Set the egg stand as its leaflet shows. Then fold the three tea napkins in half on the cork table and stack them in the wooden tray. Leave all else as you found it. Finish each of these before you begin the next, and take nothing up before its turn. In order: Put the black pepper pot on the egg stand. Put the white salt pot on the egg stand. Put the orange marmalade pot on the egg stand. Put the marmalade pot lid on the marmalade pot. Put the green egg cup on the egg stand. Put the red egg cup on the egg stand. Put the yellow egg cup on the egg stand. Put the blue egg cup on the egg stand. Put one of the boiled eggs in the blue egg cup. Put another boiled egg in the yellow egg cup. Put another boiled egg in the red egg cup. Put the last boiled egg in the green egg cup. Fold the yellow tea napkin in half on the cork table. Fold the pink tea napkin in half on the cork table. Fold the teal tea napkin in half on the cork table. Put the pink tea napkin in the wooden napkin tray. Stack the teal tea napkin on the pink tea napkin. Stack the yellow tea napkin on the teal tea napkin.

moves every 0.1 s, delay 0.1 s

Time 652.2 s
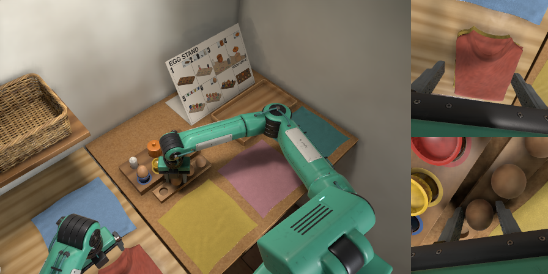C551 R475762405500600500600500499053e564705432 L431727319500600500572500570110e410690230

R501499500500500500496
hold
hold
R501499499500500501496
hold
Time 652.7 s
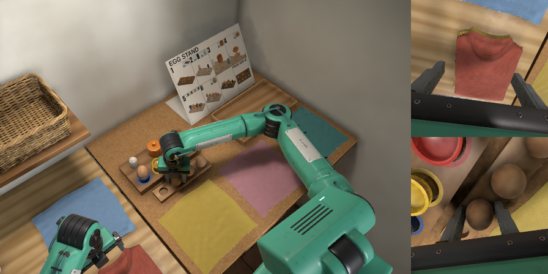C551 R475762405501600500600499499049e564705432 L431727319500600500572500570110e410690230

R501499500500500500496
hold
R501499500500500500496
hold
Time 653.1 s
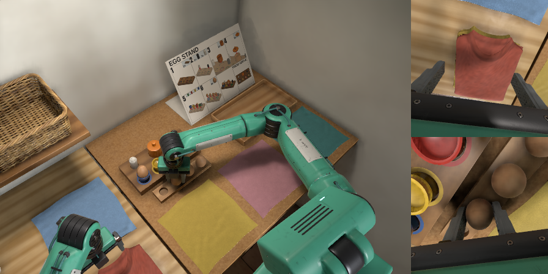C551 R475762404500600500600500499042e564705432 L431727319500600500572500570110e410690230

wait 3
R501493500
R501486500
R501476500
R501469500
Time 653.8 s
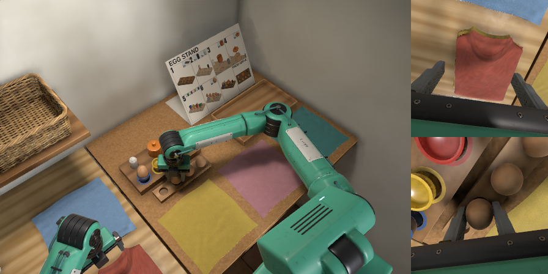C551 R475758404500600500600500499042e564703432 L431727319500600500572500570110e410690230

R500461501
R496459503
R487468511
R477480519
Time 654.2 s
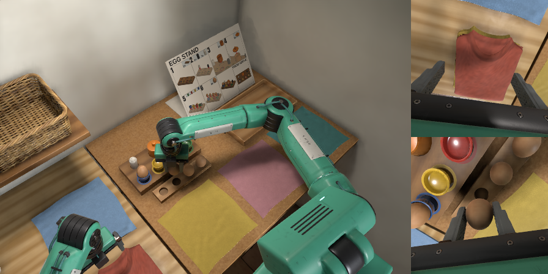C551 R474743406500600500600500499042e563696432 L431726319500600500572500570110e410690230

R472490523
R472497522
R477503519
R483508515
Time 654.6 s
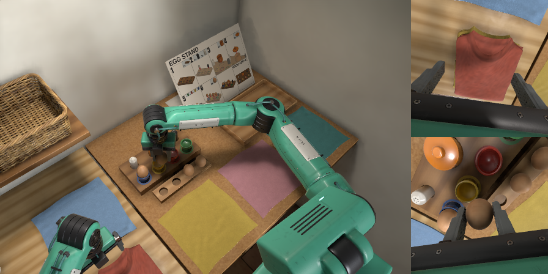C551 R462739415501600500600499498042e555693428 L431727319500600500572500570110e410690230

R491511509
R496512504
R500511501
R501510500
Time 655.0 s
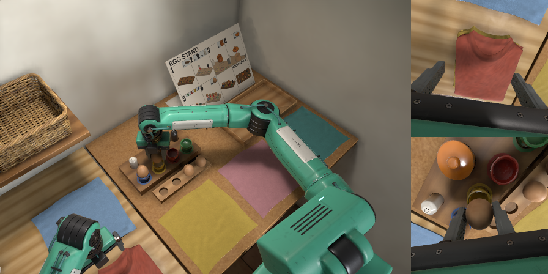C551 R458744418500600500600500499042e551695426 L431727319500600500572500570110e410690230

R502509500
R501509500
R501508500
R501507500
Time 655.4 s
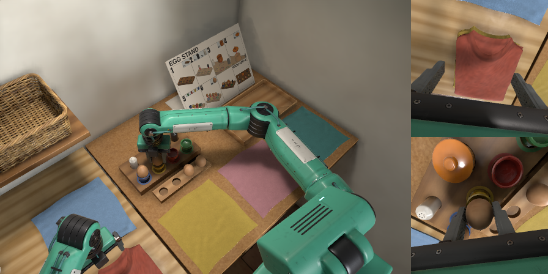C551 R458749418500600500600500499042e551698426 L431727319500600500572500570110e410690230

R502504500
hold
hold
hold
R501499499500500500514
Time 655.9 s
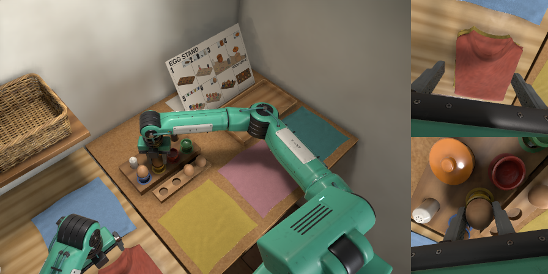C551 R458750418500600500600500499042e551698426 L431727319500600500572500570110e410690230

hold
hold
hold
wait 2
R502493500
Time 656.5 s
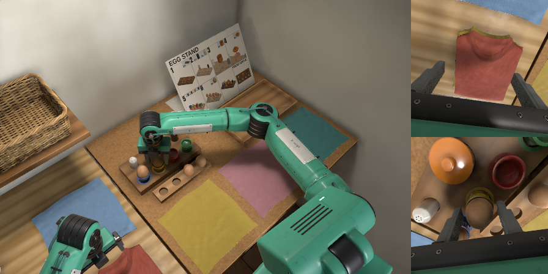C551 R458750418500600500600500499056e551698426 L431727319500600500572500570110e410690230

R502486500
R501477500
R502472500
R508472499
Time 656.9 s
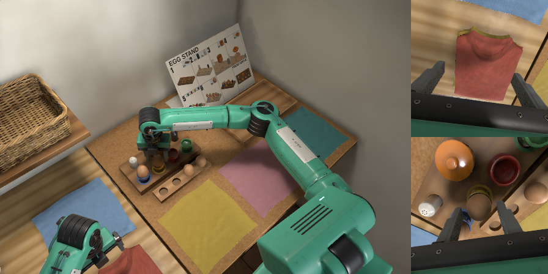C551 R458744418500600500600500499056e551696426 L431727319500600500572500570110e410690230

R517477498
R528488497
R538500496
R545508495
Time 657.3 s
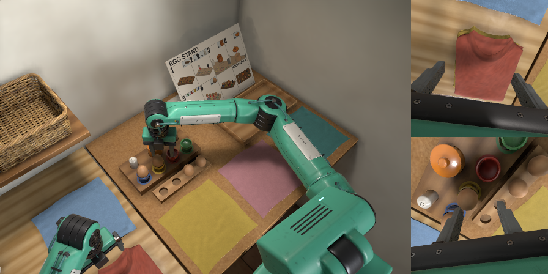C551 R466736417500600501600500499056e556692429 L431727319500600500572500570110e410690230

R547510495
R541516495
R532524496
R519529497e515513503
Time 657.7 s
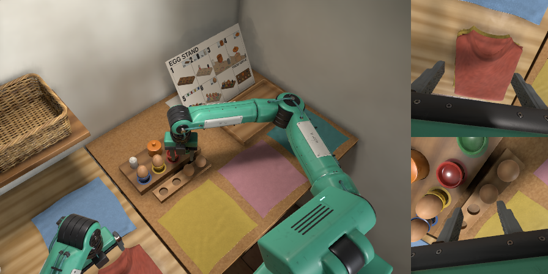C551 R483742415500600501600500499056e573695435 L431726319500600500572500570110e410690230

R509528499e506510501
R503525499
R502522499
R501517499
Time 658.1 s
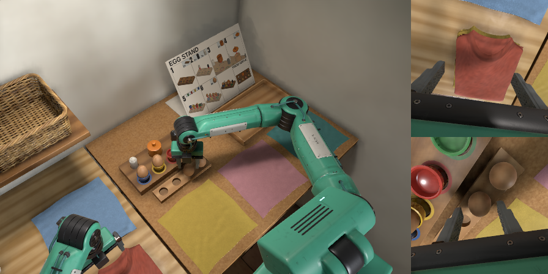C551 R487754415500600500600500499056e577700436 L431727319500600500572500570110e410690230

R502517500
R501514500
R501510500
R501505499
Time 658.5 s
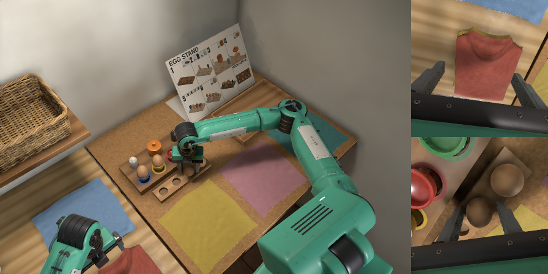C551 R487761415500600500600500499056e578704436 L431727319500600500572500570110e410690230

hold
hold
R501499500500500500496
hold
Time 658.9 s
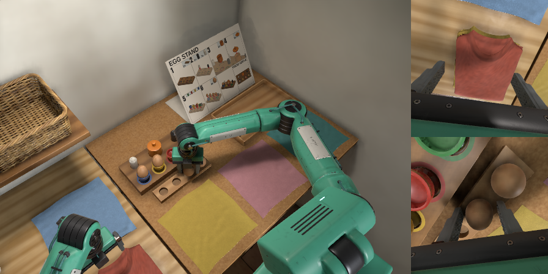C551 R487762415500600500600500499056e578704436 L431727319500600500572500570110e410690230

R501499500500500500496
hold
R501499499500500500496
hold
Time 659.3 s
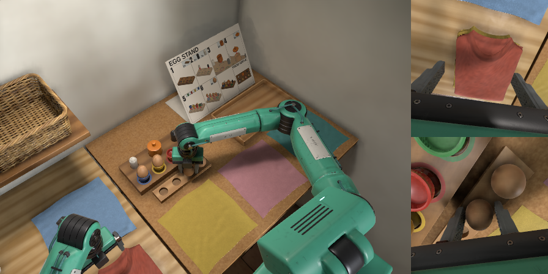C551 R487762415501600500600499499044e578704436 L431727319500600500572500570110e410690230

R501499500500500501496
hold
R501499500500500500500
R501499500500500500496
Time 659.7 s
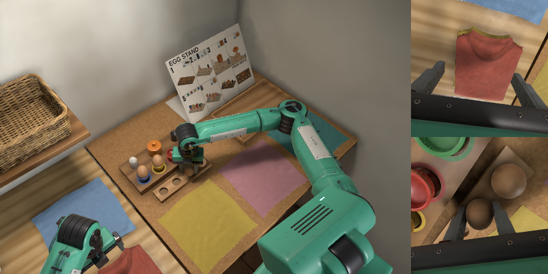C551 R487762415500600500600500499042e578704436 L431727319500600500572500570110e410690230

hold
hold
R501493499
R501486499
R501476500
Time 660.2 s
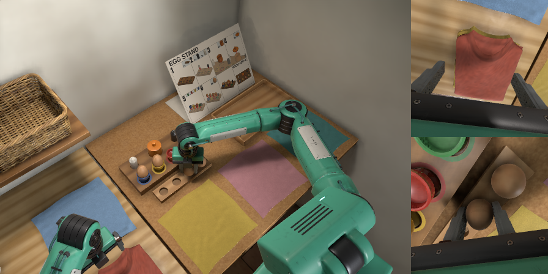C551 R487761415500600500600500499042e578704436 L431727319500600500572500570110e410690230

R501469500
R499462501
R496459504
R488467512
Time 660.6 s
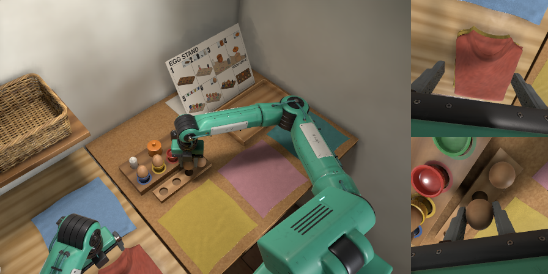C551 R487749415500600500600500499042e578699436 L431727319500600500572500570110e410690230

R479479520
R474491524
R474497525
R479503521501500500500
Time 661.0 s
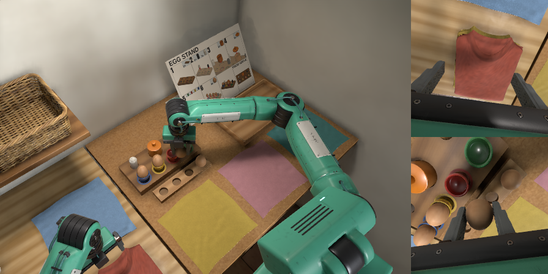C551 R478739422500600500600500499042e571694434 L431727319500600500572500570110e410690230

R485508516
R492512509
R497512504
R500511501
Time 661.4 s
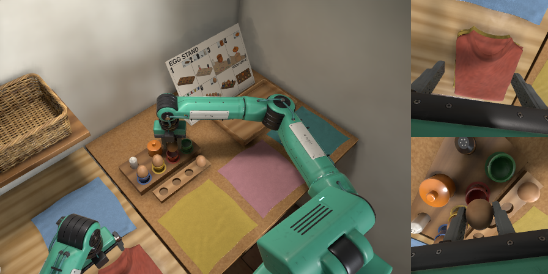C551 R471742429501600500600499499042e564695432 L431727319500600500572500570110e410690230

R501510500
R501509500
R501509500
R501508500
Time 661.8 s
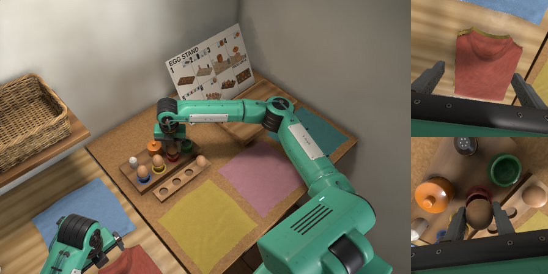C551 R471747430500600500600500499042e564697432 L431727319500600500572500570110e410690230

R501507500
R501504499
hold
hold
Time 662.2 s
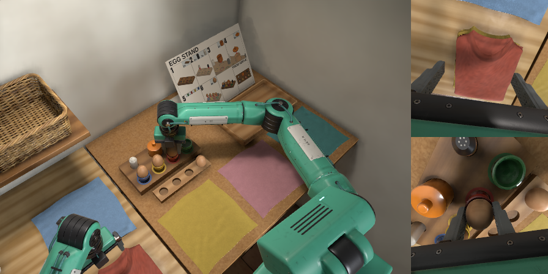C551 R471750430500600500600500499042e564699432 L431727319500600500572500570110e410690230

hold
R501499500500500500514
hold
hold
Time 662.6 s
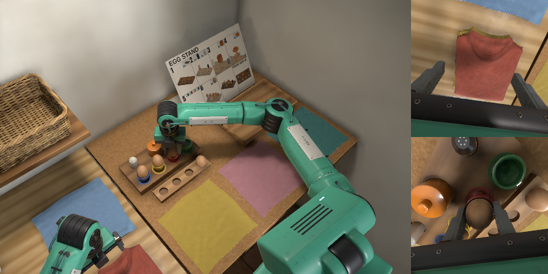C551 R471750430500600500600500499054e564699432 L431727319500600500572500570110e410690230

hold
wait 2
R502493500
R502486500
R501477500
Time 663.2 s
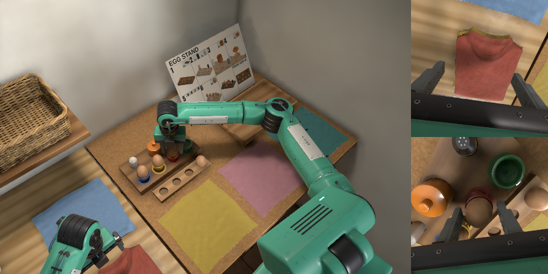C551 R471749430500600500600500499056e564698432 L431727319500600500572500570110e410690230

R502473499
R508472498
R516476497
R527488496
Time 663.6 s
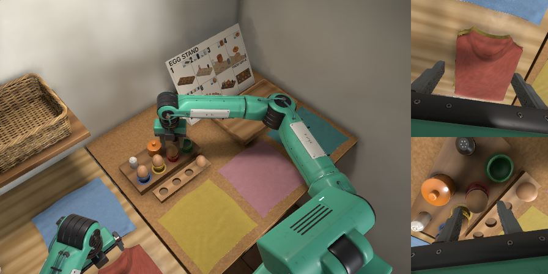C551 R473738429500600500600500499056e565694432 L431727319500600500572500570110e410690230

R536500494
R543508493
R544510493e542505508
R539517493
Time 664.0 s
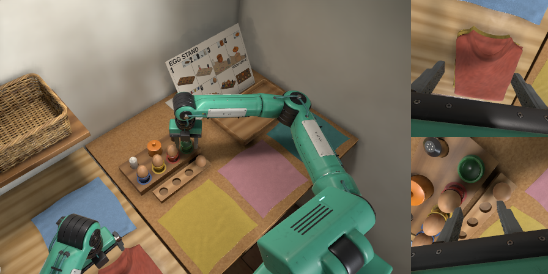C551 R488739427500600501600500499056e578694436 L431727319500600500572500570110e410690230

R530525494
R517529497
R507527499
R503524499
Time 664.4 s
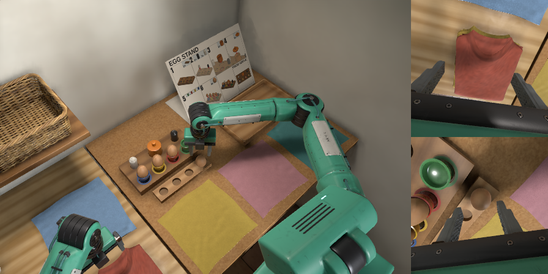C551 R498749426500600500600500499056e590698438 L431727319500600500572500570110e410689230

R502521499
R501518499
R501517499
R501514500
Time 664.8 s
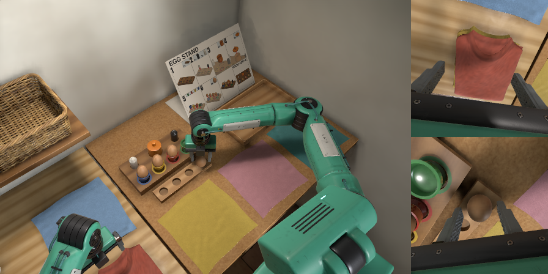C551 R498758425501600500600499499056e591702437 L431726319500600500572500570110e410689230

R501509500
R500504499
R500501499
hold
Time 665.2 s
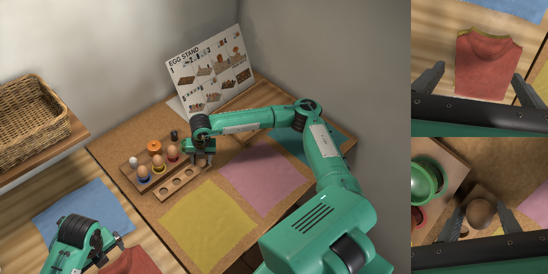C551 R498761425500600500600500499056e591704437 L431727319500600500572500570110e410689230

R501499500500500500496
hold
R501499500500500500496
hold
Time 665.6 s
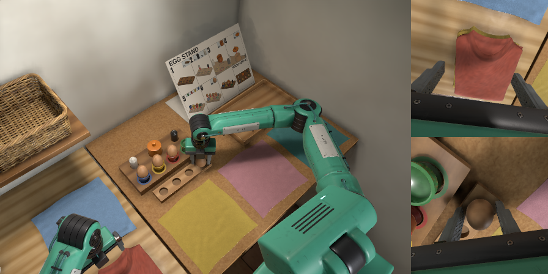C551 R498762425501600500600499499049e591704437 L431727319500600500572500570110e410689230

R501499499500500501496
hold
R501499499500500500496
hold
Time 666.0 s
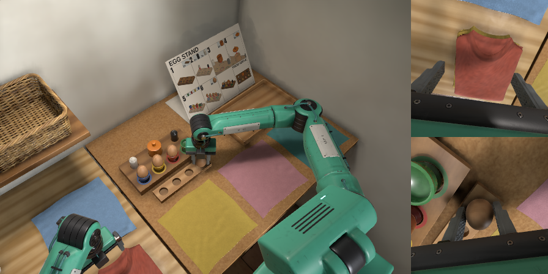C551 R498762425500600500600500499043e591704437 L431727319500600500572500570110e410689230

R501499500500500500496
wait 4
R501493499
R501486499
R501476499
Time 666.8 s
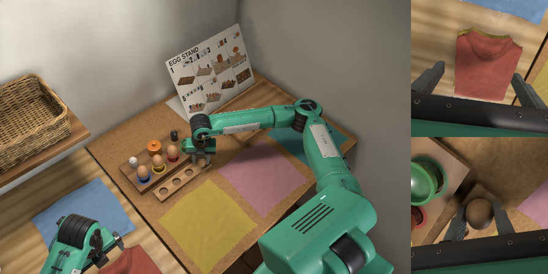C551 R498761425500600500600500499042e591704437 L431727319500600500572500570110e410689230

R500469500
R499462501
R496459504
R489467513
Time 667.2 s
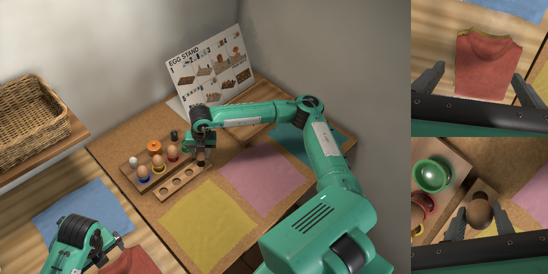C551 R498749426500600500600500499042e591699438 L431727319500600500572500570110e410689230

R482480522
R477491527
R476496527
R480502523
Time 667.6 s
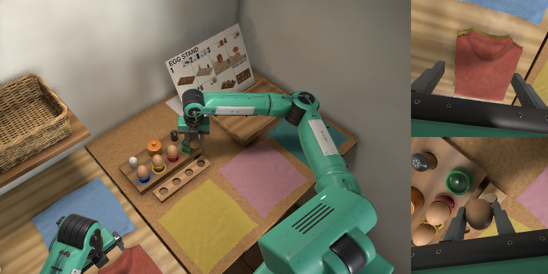C551 R491739434500600499600500499042e584695437 L431727319500600500572500570110e410689230

R486508517
R493511510
R497512504
R500511501
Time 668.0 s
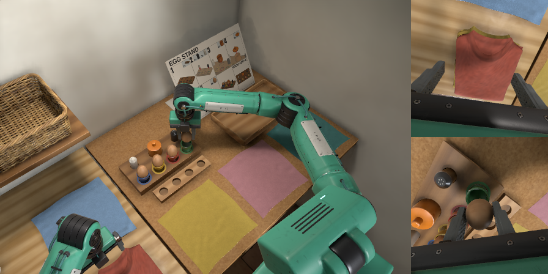C551 R484742441500600500600500499042e577696436 L431727319500600500572500570110e410689230

R501510499
R501509499
R501509500
R501508500
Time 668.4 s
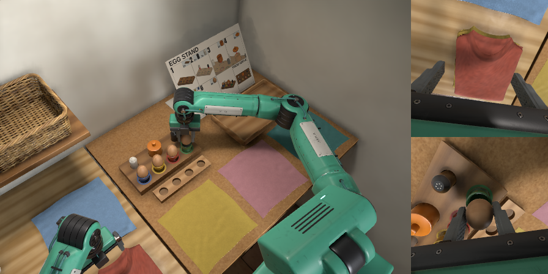C551 R484747441500600500600500499042e577698436 L431727319500600500572500570110e410689230

R501507499
R501504499
hold
hold
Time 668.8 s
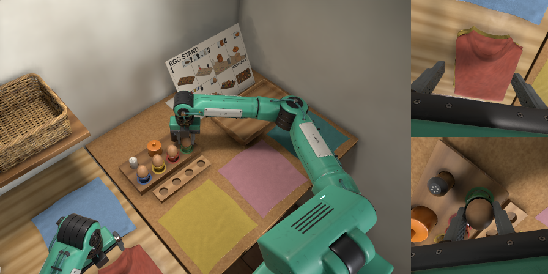C551 R484750441500600500600500499042e577699436 L431727319500600500572500570110e410689230

R501499500500500500516
hold
R501499499
hold
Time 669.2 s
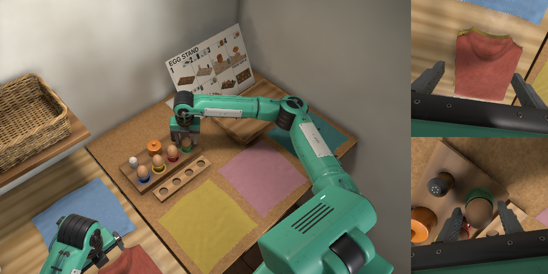C551 R484750441500600500600500499058e577699436 L431727319500600500572500570110e410689230

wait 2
R501498500 L501498500
R501494500e498493500 L501494500e499496502
R501488500e498486500 L501488499e500488502
R501482499e498483500 L501482499e499483501
R501477499e498481499 L501477499e500481502
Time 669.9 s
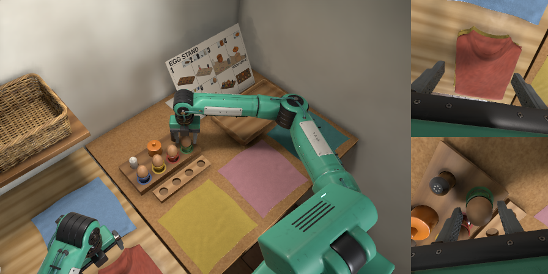C551 R484748442500600500600500499058e577696436 L431724319500600500572500570110e410687230

R501473499e497479500 L501474500e499480503
R501476500e497480500 L501476500e499480503
R501477500e498479499 L501477500e499479502
R501478500e498478500 L501478499e499478501
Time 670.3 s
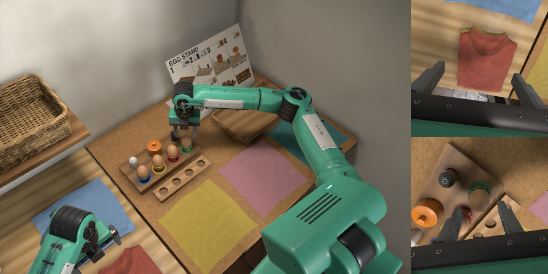C551 R484738441500600500600500499058e577688436 L431714319500600500572500570110e410679230

R501476499e498477500 L501476499e499476501
R501476499e498478499 L501476499e500477502
R501476499e497478499 L501476500e500477503
R501477500e497479499 L501477500e500478503
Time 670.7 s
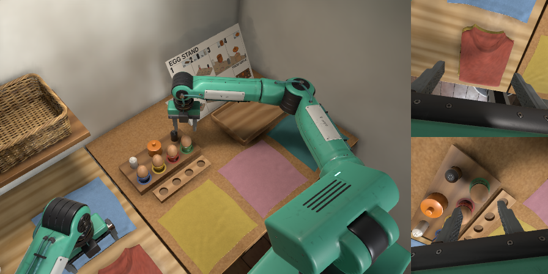C551 R484728442500600500600500499058e577678436 L431705319500600500572500570110e410669230

R501479500e498480500 L501479500e499479502
R501477499e498479500 L501477499e499480501
R501476499e498477500 L502476499e499479501
R501477499e497478500 L502477499e499477502
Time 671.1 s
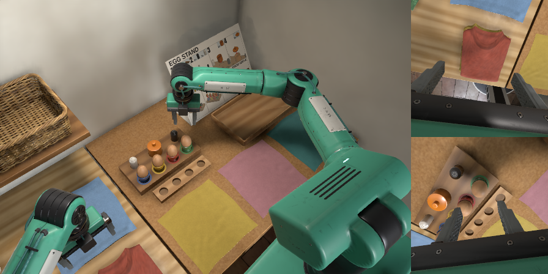C551 R484718441500600500600500499058e577666436 L431694319500600500572500570110e410657230

R501477500e498478499 L501477499e500477502
R501476500e497478499 L501475500e499477502
R501476500e498477500 L501476500e499478502
R502479499e498479500 L501479500e499478502
